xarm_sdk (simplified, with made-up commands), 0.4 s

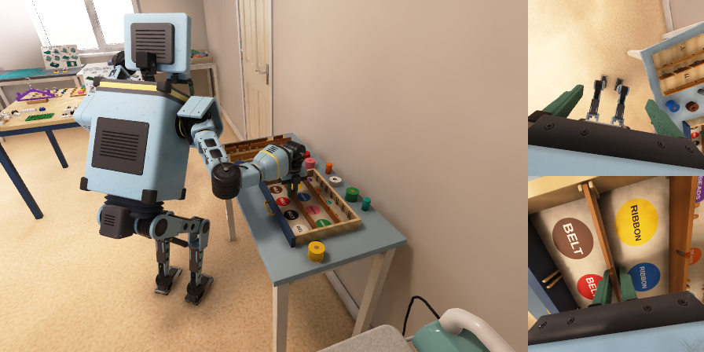R 87 -637 14, 0 0 -100, 58 -82 0, 15. L 366 16 303, 0 0 -100, 0 -100 0, 110. Base. Camera -846 -826 720, 80 27 -54, 30 -95 -2
right.set_servo_cartesian([87.4, -637.3, 13.6, -180.0, 0.1, 35.1])
right.set_gripper_position(113)
left.set_servo_cartesian([366.0, 15.6, 303.2, -180.0, 0.0, 0.0])
left.set_gripper_position(850)
base.move(0.0, 0.0, 0.0)

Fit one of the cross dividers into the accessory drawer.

right.set_servo_cartesian([87.4, -637.3, 32.9, -180.0, 0.1, 35.1])
left.set_servo_cartesian([366.1, 16.0, 303.4, -180.0, 0.0, 0.0])
base.move(-0.1, 0.2, 0.0)
